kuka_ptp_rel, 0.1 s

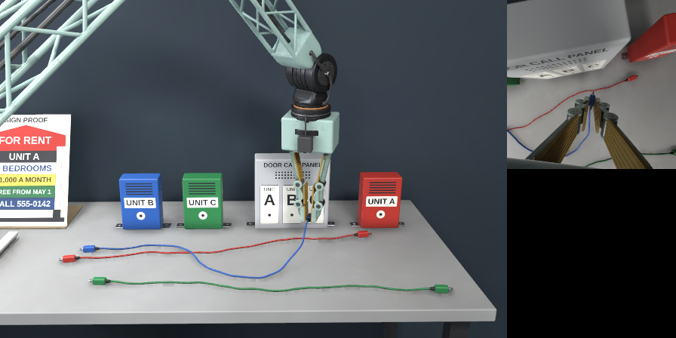R joints 12 47 87 2 43 -29, 905 -178 86, 6 1 -100, 27 -96 0, 13. Torso joints 23. Base. Camera -195 -757 584, 79 53 -30, 56 -83 0

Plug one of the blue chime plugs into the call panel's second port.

PTP_REL {A1 -0.52, A2 0.10, A3 0.23, A4 0.30, A5 -0.21, A6 -3.67}
GRIP(0.5)
